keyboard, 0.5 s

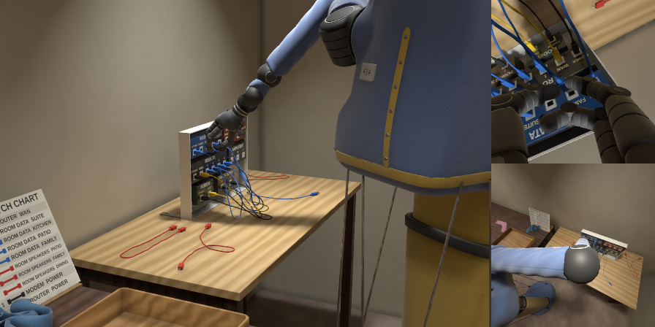R -138 475 2253, -63 75 20, -67 -38 -64, 0, tips 0 -30 165, 15 -3 168, -15 -25 119. Base. Camera 1573, 0 23 97, 100 0 0

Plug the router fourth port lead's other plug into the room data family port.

> a7 w4 e1
